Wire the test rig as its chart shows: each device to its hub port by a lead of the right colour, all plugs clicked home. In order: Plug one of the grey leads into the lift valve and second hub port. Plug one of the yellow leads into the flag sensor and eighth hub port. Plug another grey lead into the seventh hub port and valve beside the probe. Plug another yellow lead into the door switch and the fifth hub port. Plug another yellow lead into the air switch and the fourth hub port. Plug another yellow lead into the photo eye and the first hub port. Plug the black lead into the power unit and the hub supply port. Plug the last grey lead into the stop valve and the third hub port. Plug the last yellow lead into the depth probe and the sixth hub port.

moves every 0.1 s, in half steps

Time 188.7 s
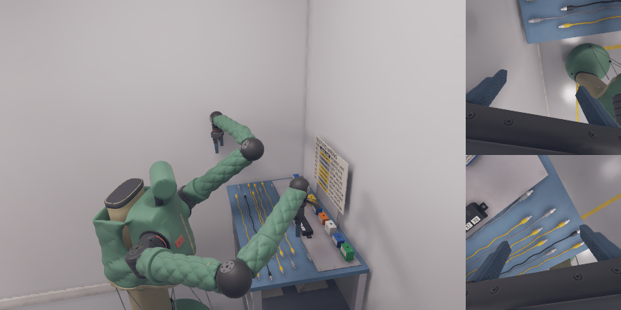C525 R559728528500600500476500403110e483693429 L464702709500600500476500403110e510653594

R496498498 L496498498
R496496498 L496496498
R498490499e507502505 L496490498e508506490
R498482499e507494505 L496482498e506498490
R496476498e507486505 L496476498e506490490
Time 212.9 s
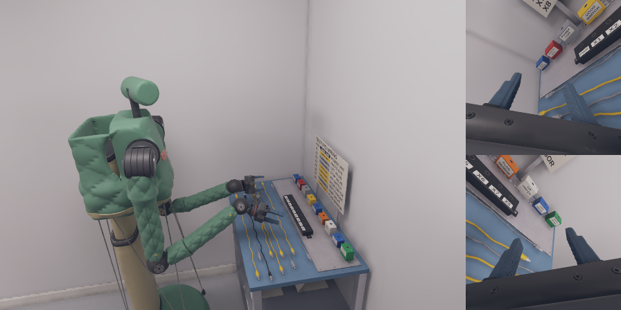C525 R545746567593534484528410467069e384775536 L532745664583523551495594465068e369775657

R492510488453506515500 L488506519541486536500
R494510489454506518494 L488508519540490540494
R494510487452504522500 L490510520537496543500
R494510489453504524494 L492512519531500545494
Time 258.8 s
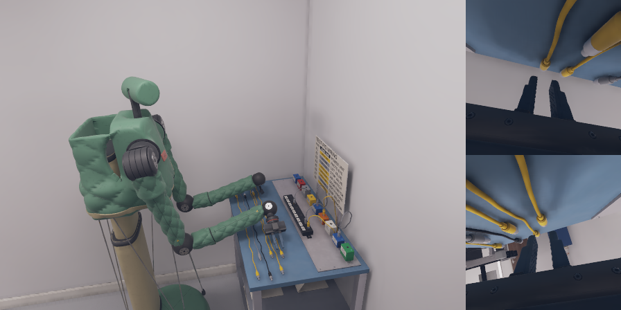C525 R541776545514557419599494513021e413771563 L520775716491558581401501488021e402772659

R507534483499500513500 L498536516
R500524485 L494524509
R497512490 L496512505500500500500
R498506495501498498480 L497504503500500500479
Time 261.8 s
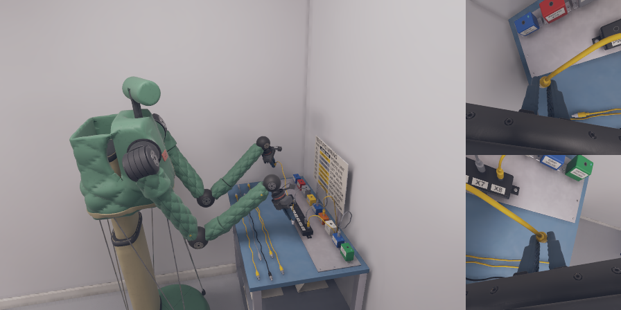C525 R559738558543588482548460422014e433765566 L555734699536590526464539415013e438757649

R535482547543522494500e543480517 L579468450456472480500e566458486
R532494569540518497500e536482519 L583474428458478485500e561456482
R532500591536514497500e529484514 L587480412461484489500e554460494
R528512606529510497500e519490508 L586490399465494490500e544470514
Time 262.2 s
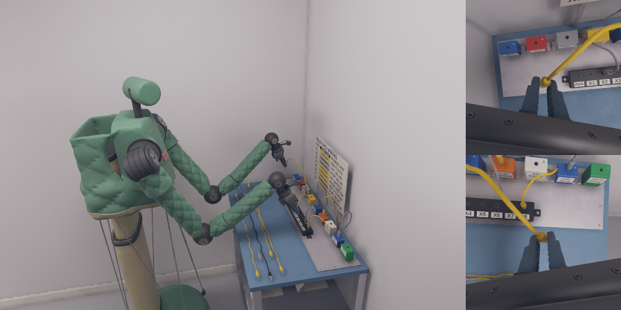C525 R565737569544590499537481409014e439762569 L571730688542590509482518403013e450749646

R527520615523508496500e513494499 L580500394471502491500e534476516
R527530619520506493500e505498498 L579516396479510489500e525484523
R529538615518504488500e500502494 L577528400484518485500e520486510
R529548609518504483500e490504504 L577550412490524481500
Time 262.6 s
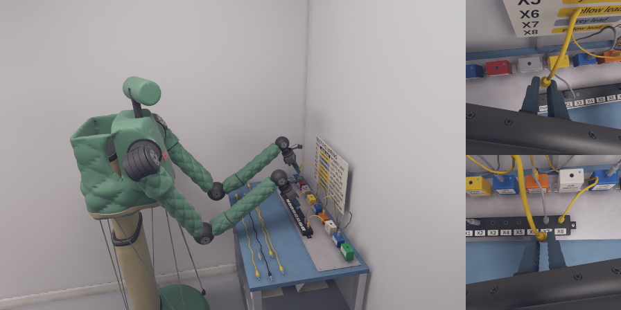C525 R572743595548587512530496405014e439762569 L591732665548587490478500402013e455746649

R534554598516504483500e496504490 L574564420493526480500
R534566576e505500487 L561588440497524486500
R530576549502502496500e513496494 L543600459500518496500
R519572527498500499500 L523594479
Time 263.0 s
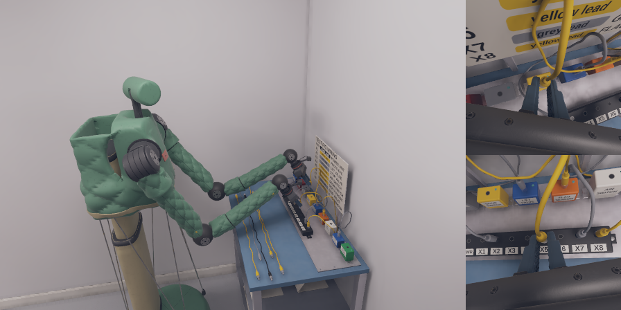C525 R579755611555582516528501404014e438762568 L603746652554582479464500407013e455745648

R508556512 L507570492501504498500
R499532502 L498538499
L496512500
hold
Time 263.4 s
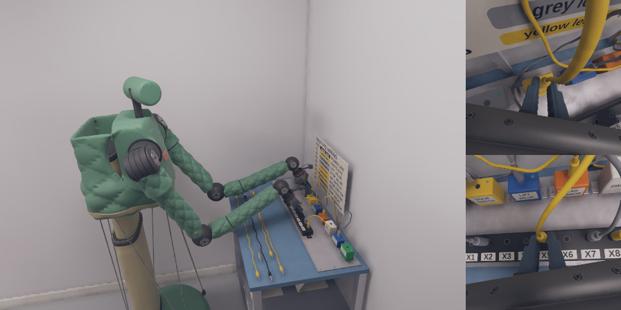C525 R581765613555582516528500404014e437763568 L605759650553582478462500408013e454746648

hold
hold
hold
R500498500
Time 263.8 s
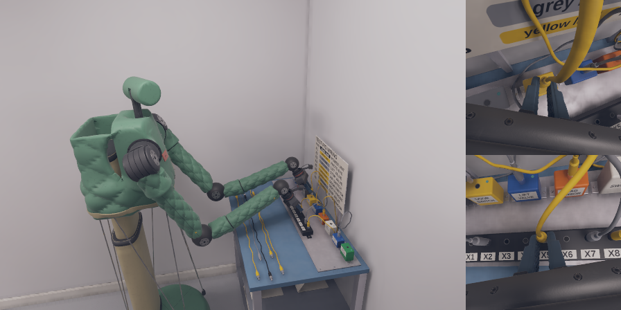C525 R581765613555582516528500404014e437763568 L605759650553582478462500408013e454746648

R500498500
hold
hold
R497506501 L496504498502500501500
R496514500 L497514497
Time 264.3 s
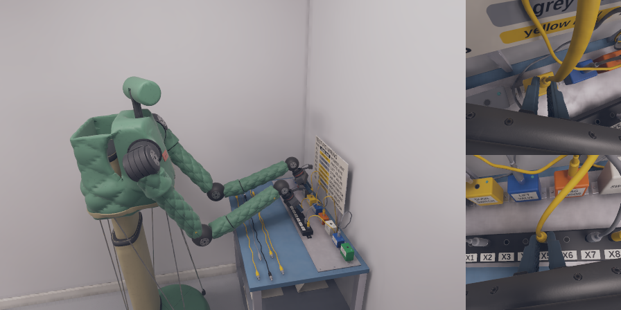C525 R581766613555582516528500404014e437763568 L605760650553582478462500408013e454746648

R496518500501500498500 L498516499
R498514499 L498514499
R498514499 L497514501
R498514499 L496516498
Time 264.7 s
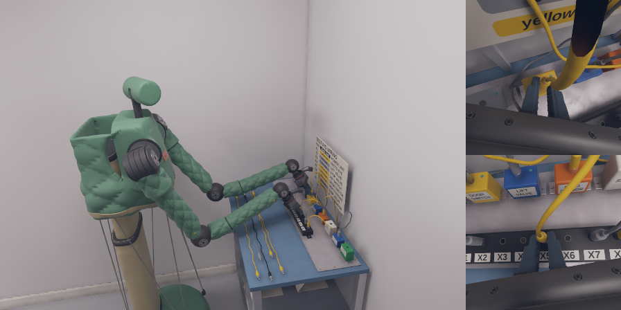C525 R581769613555582516528500404014e435764567 L605763650553582479462501408013e453747648

R498520499 L496520498
R498524499 L496524498
R498528499 L496526498
R498526499500500504500
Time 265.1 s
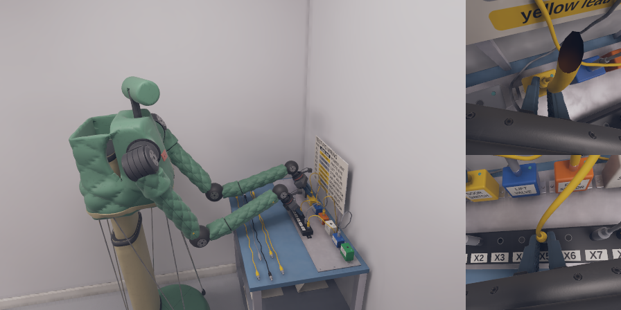C525 R581771613557581516528500404014e435764567 L605766650555581479462501408014e452748649

R498506499 L496506498
R498494499 L498492499
R498490499 L498490499
hold
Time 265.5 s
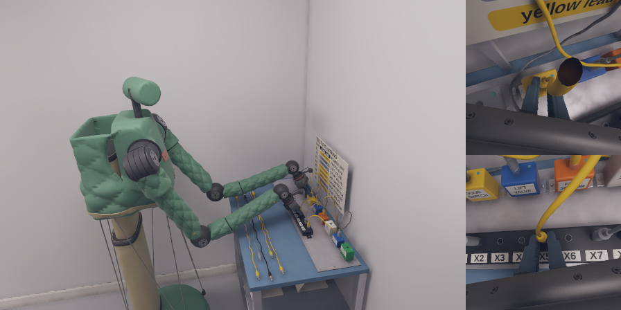C525 R581771613555582516528501404014e435764567 L605766650552582478461500408013e453747649

R498492499 L496490498
L496492498
hold
hold
R496496498500500500500 L496496498
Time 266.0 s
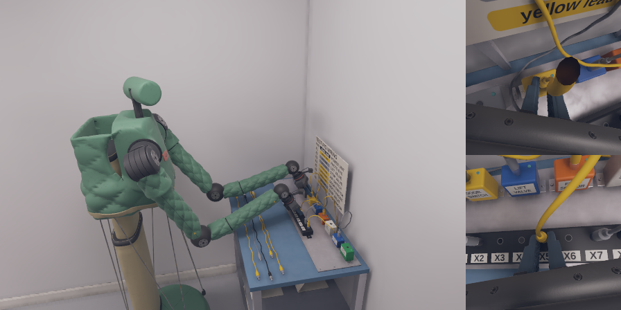C525 R581771613555582516528501404014e435764567 L605766650553582479462501408013e452747649

hold
hold
hold
R498496499
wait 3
R498496499500500500510 L496496498500500500510
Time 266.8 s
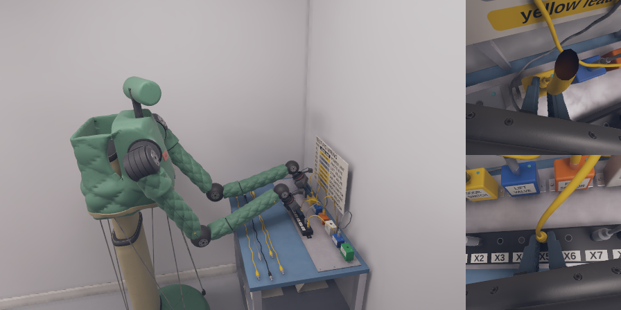C525 R581771613555582516528501404014e435764567 L605766650553582479462501408013e452747649

R498496499500500500507 L496496498500500500507
hold
hold
R493494497501500498500 L495492502
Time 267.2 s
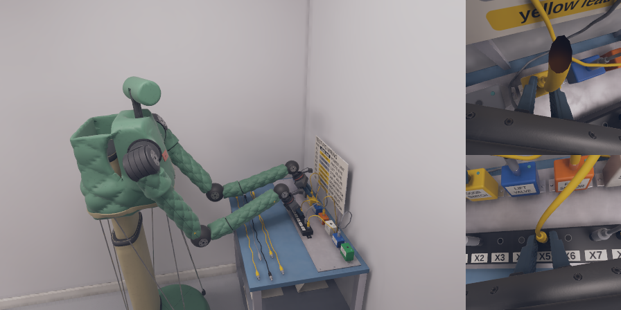C525 R581771613554582516528501404021e436764567 L605765650553582479462501408020e452748649

R477480493504498491500 L487468506503502497500
R461466489507496483500 L477446510508502490500
R454460486505498472500 L471438512519502475500
R457462485501500461500 L471444512529500460500
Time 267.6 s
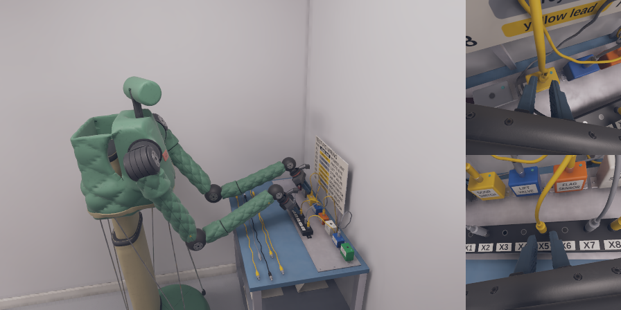C525 R575766611563575520529500404021e426768564 L602757652559579483461510408020e448751649

R465470486493502458500 L472456515535496456500
R471476486487504458500 L473464519538492455500
R476482486481506462500 L470468520541490458500e435536500
R474486483476506464500 L466472521544490462500
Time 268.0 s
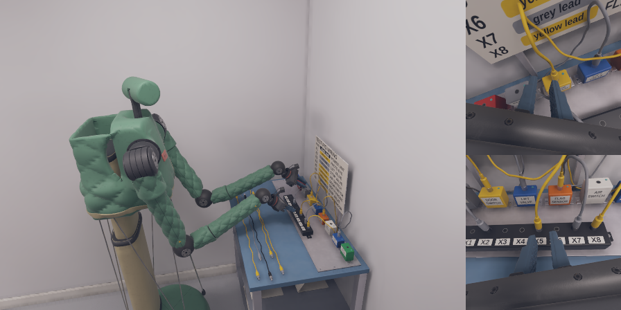C525 R568761608582556513525485404021e412772559 L596749656581559505473544414020e433760650

R471484480470506468500 L460470518547488469500
R465484475466506473500 L453470520551488475500e448524516
R456482465463506481500 L445472519553486487500e456520519
R450484454459506490500 L439480527553484498500e463514511
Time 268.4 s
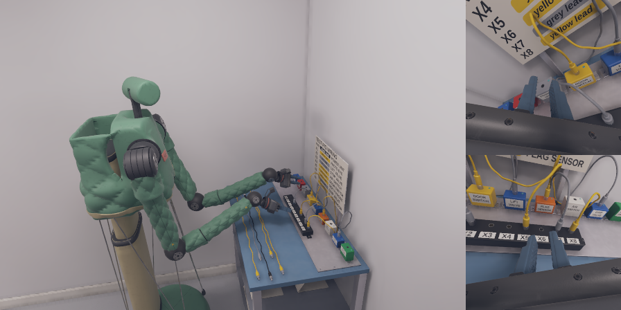C525 R562758603591540498516459410021e401774555 L586743659587539529489574434020e420766652

R451484441457510500500 L436486535551478512500e476508497
R454488432455512510500 L433494542547476521500
R457490431455514521500 L432496546543474528500
R461490432456514528500 L432502546537476530500
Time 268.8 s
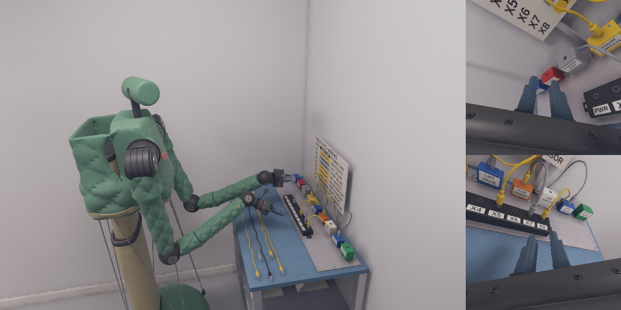C525 R552756589588542479514434426021e396775550 L573742667576536554486590460020e414768652

R465490438459514533500 L433502542531478530500
R467490443459514537500 L434504540527482530500
R467490454462514541500 L440506536524484531500
R467492459464512546500 L439508538522486535500
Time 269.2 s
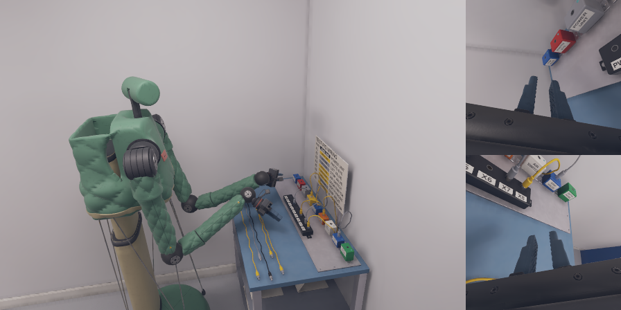C525 R545754578574552458526420446021e400775550 L560743675560538570470592476020e411769653

R465492464465508548500 L439510538520488536500
R466494467465504548500 L439514540517490537500
R464498470466500547500 L434518545518492542500
R469502470466498547500e527496513 L430522551515492547500
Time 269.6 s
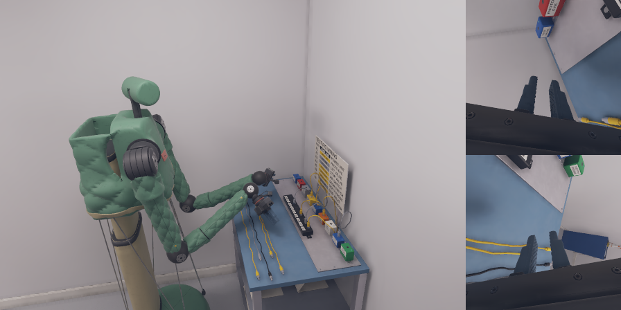C525 R539753571554561441551421466021e407774550 L548746683544542579447584485020e407770656

R472508469463492543500e501498535 L427526557514494551500
R476514469463488539500e480500544 L425528562511496554500
R479520468462484534500e470500537 L424530566509496558500
R480524464465482533500e475502503 L424532566505496558500
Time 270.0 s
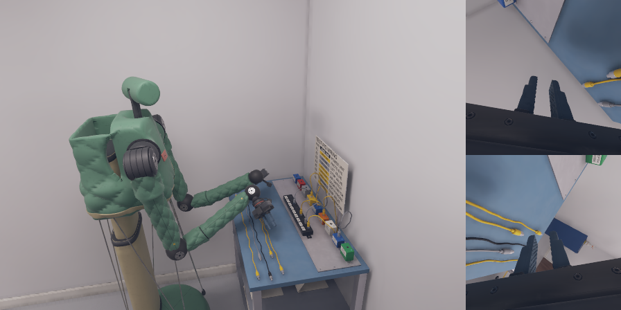C525 R534757564542557429574433491021e403774557 L532752696525548584420559489020e402772662

R481528456469482533500e486504466 L426536565503498557500e485504526
R480532449473482534500e488506454 L427540563499500556500e479506483
R471538443480484544500e478504491 L423548562497502555500e473506455
R462538444489492547500e475500518 L424554553495502550500e472504441
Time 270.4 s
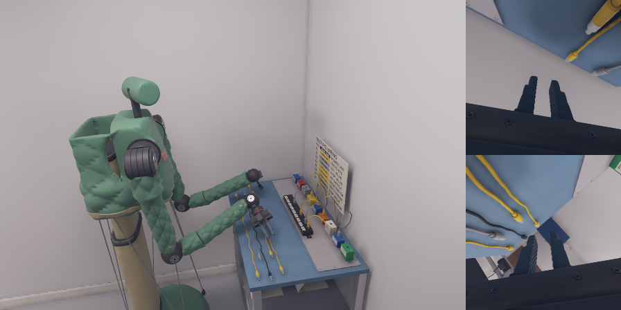C525 R530764554538553424588455512021e398775551 L517761709504555584403523489020e396773661

R463538459492502540500e483498543 L438552542495502535500e474502463
R473532476493508527500e492496553 L458544524495500517500
R485522494e500496543 L481524510
R494506500498504504500 L492506503500500500500
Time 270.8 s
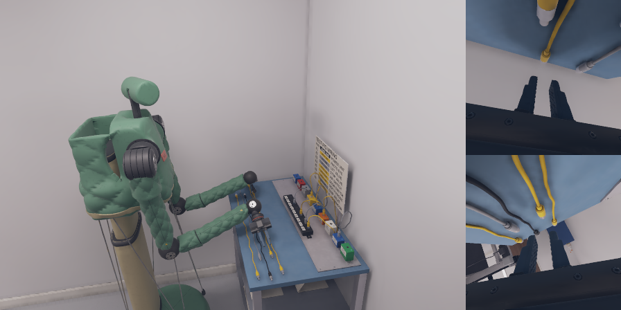C525 R524771548524556421596476512021e394774559 L508770715495557582401506490020e390774656

hold
hold
L500496496
hold
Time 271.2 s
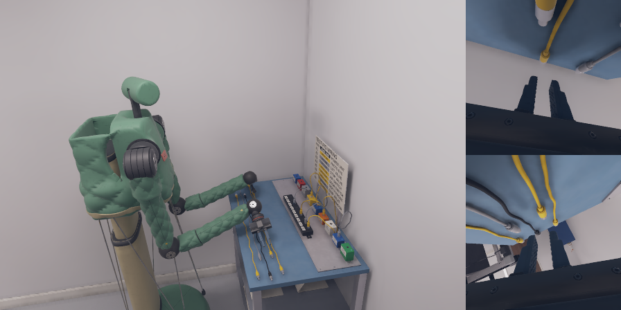C525 R524771548523556420596476511021e394774560 L508770715496557582401507490020e390774656

L499496497
R497496497 L499496497
hold
L499498497
R498498499
hold
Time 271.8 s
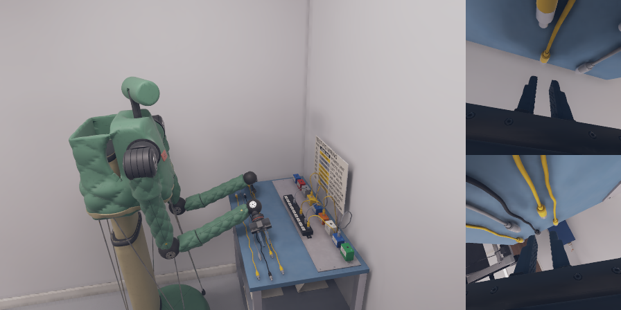C525 R524771548523556420596476511021e394774560 L508770715496557582401507490020e390774656

R505506498499498513500 L501506503500500504500
R516520493496498531500 L505518509499500508500
R522532487496498535500e551492518 L508532516498498510500
R519540484497498529500e539492522 L507542520499498508500
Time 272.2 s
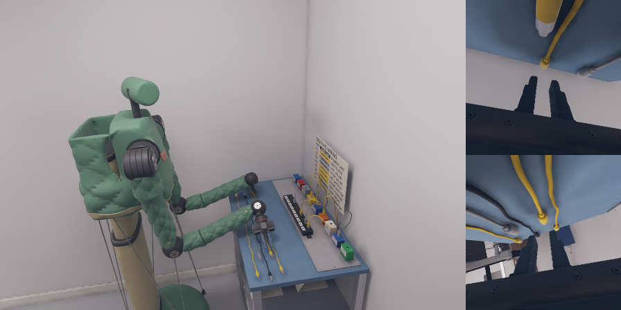C525 R527775547515557419599492512021e400774561 L509774717492557582401502489020e392774657

R509538484498500516500e519496512 L501538518
R501528487500500506500 L497530514
R497518490 L494518509
R496510494500500500479 L495508502500500500479
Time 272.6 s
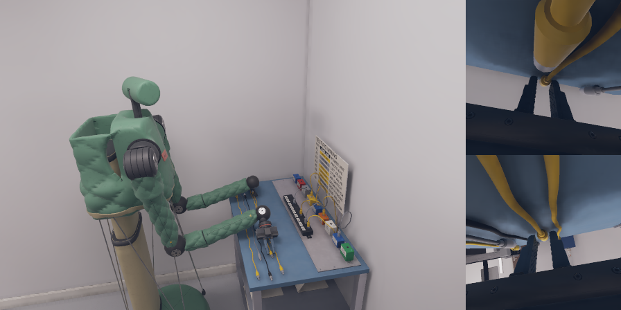C525 R528781544510558419599500513021e401773562 L510781720491557582401500489020e391774659

L497502501
R501500498 L500500500
R501500498
hold
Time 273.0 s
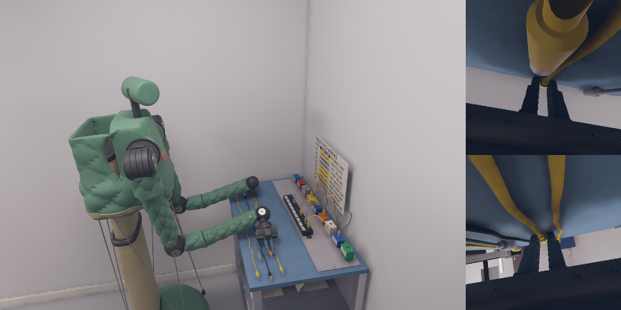C525 R528782544510557419599500512014e401773562 L509782720491557582401500489013e391774659

hold
R503472503504498500500 L503470486491504494500
R508442507510498496500 L508440469486506488500
R520416510520506482500e540494501 L518416449482498482500
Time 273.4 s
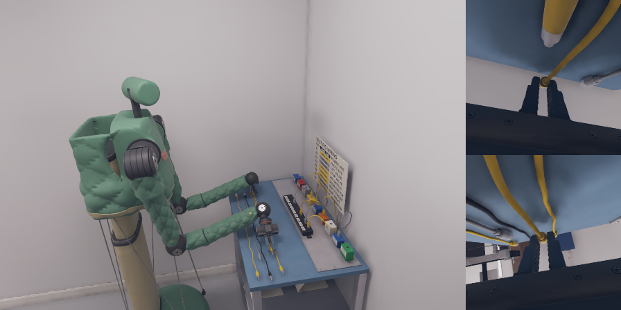C525 R530775545512561422599497513014e403773563 L511775716496563578401505491013e392774657

R528414505530514469500e552492493 L526414437480484479500
R538418498535518462500e560490496 L535414430489476469500e570482461
R541430495537520461500e556490501 L535426430498472462500e553488487
R539442494536520465500e554490500 L529440438505474455500e529496514
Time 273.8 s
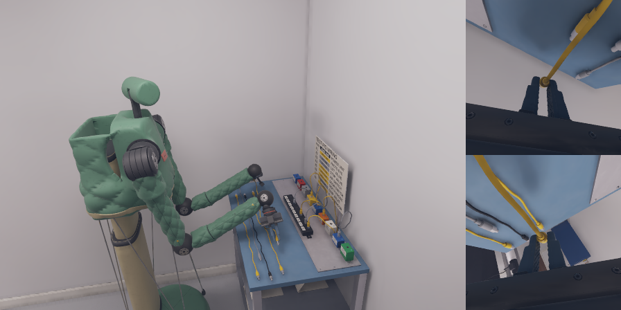C525 R538760545520575436595471496014e412772563 L518759702499568573407526474013e402771649

R535448495534518470500e549488507 L524444445508476449500e517496505
R533454494530518473500e546486508 L521452448508478447500e507498499
R533456494529516475500e545486505 L519456447507480447500e504498495
R532460491531516478500e547486502 L518462449505482446500e501500503
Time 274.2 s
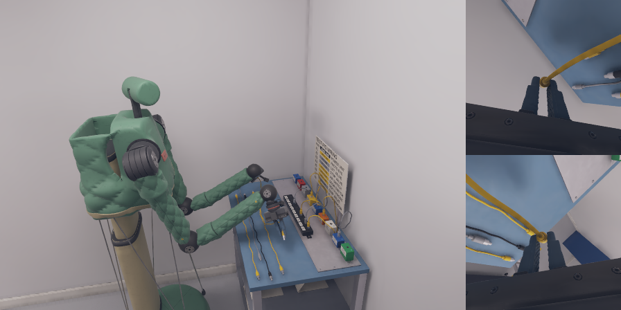C525 R545751544528583451587457476014e420769564 L523749692512562578429560463013e403771649

R533462494530518480500e549486496 L520464452503482445500e502500496
R535462495530518480500e548484509 L521468454497484445500e504500495
R537460493532520479500e549482511 L522468457492484445500e507498503
R538460496534522479500e552480510 L522472466485484446500e512498507
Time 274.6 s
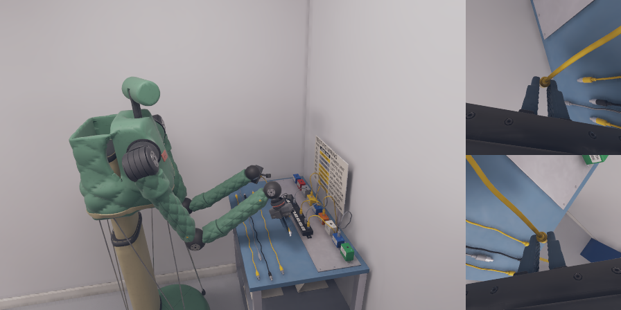C525 R553743542534588467575453454014e429767565 L528743682526556578462581454013e402771649

R542460498536524480500e556476516 L527476470478484448500e519494501
R544464498537524483500e557472523 L534482479469486455500e531492508
R549462501539528483500e562472512 L540482486460486460500e543488505
R552464504540530486500e565466522 L543484494454486469500e555486509
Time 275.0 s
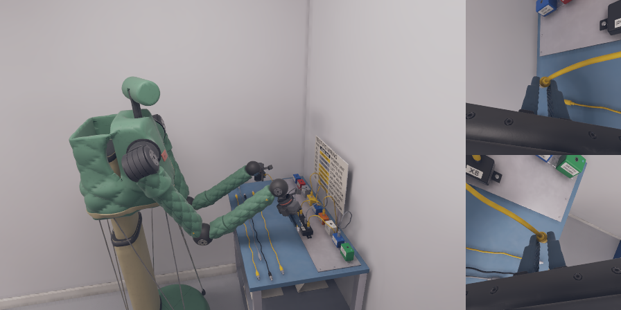C525 R562737542539590482562459432014e439762568 L534740678535562570490577437014e407770650

R555466509539530488500e565460537 L549484492450488473500e562482517
R558470517541528491500e565460526 L553486487445490480500e568478513
R562472523539528494500e564460517 L555486475445496486500e571476501
R574476536540524497500e570452529 L564486444445502491500e574470489
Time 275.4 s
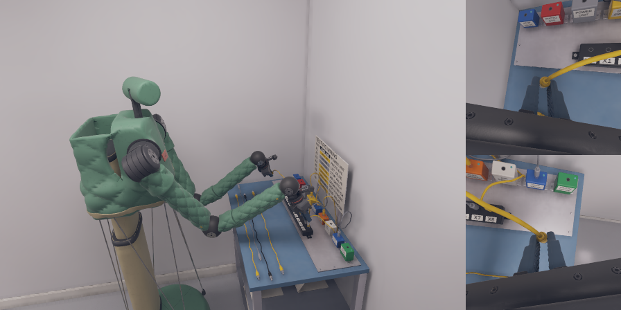C525 R577731546543590502541482410014e452754574 L548738674542580542506544411014e419766651

R583478551538520498500e569452517 L565490414448506496500e571468484
R585486562531512498500e561456510 L560500388458508498500e562470491
R581496567523502496500e551462508 L554512377468508500500e548478500
R578506575516490493500e541476484 L551524374476504495500e533484494
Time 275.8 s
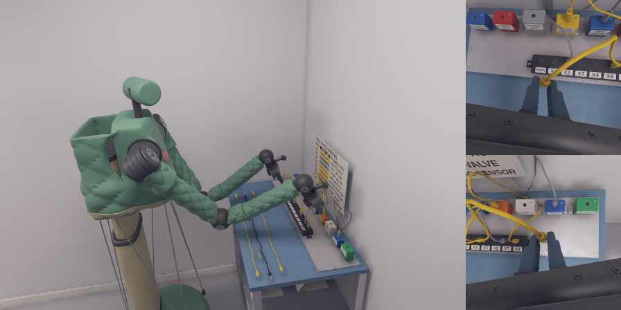C525 R592730557544588516535500406014e463746578 L559738654544588519502520402014e430761649

R573518575509480489500e531484472 L551532378479498487500e522490500
R571536574507472483500 L554546382477490478500e507496499
R568552573504466480500 L560556395476486473500e503498499
R559578563502470486500 L556572419483490482500e506496490
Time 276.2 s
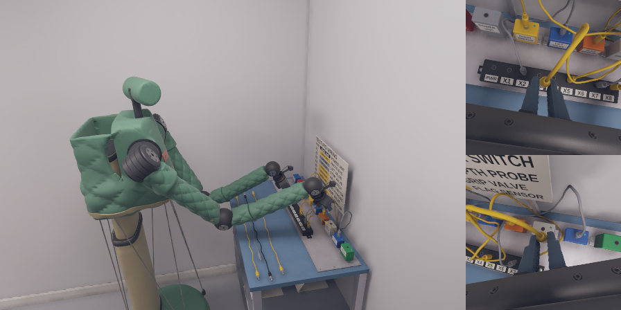C525 R609739574548582530553500415014e467744575 L573749628556583508511502401014e432760648

R545598548500476494500 L550582445e516490487
R525596528501486498500 L533578472498498499500
R509574510498492499500 L515562491
R498540504 L500534500
